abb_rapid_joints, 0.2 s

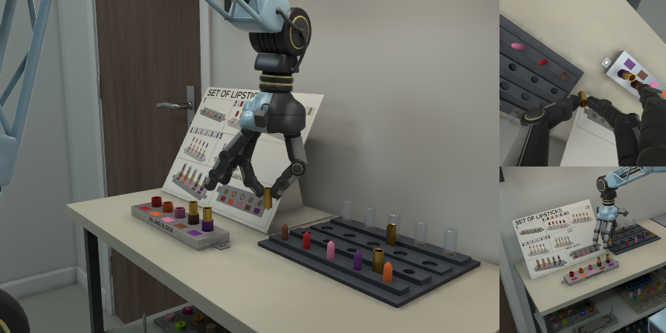R joints -9 11 -1 106 4 65 -112, 616 94 103, -3 6 -100, -46 88 7, 9, tips 0 -17 175, 30 103 173, 0 15 177, -30 99 175. Torso joints 249. Camera -8 -517 327, 67 71 -21, 73 -69 0
MoveAbsJ [-8.6,11.3,-0.9,105.6,4.2,64.5,-111.7], vmax, fine, tool0;
g_MoveTo 8.7;
Set_thumb [0.0,-16.6,174.5];
Set_index [30.3,103.1,172.6];
Set_middle [0.0,15.4,177.2];
Set_ring [-30.3,98.9,174.8];
Set_torso [249.1];

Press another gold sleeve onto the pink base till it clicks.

MoveAbsJ [-12.6,10.6,1.7,106.2,4.1,64.3,-105.2], vmax, fine, tool0;
g_MoveTo 0.0;
Set_thumb [0.0,13.8,157.6];
Set_index [30.3,98.1,174.6];
Set_middle [0.0,-32.7,145.3];
Set_ring [-30.3,96.5,176.1];
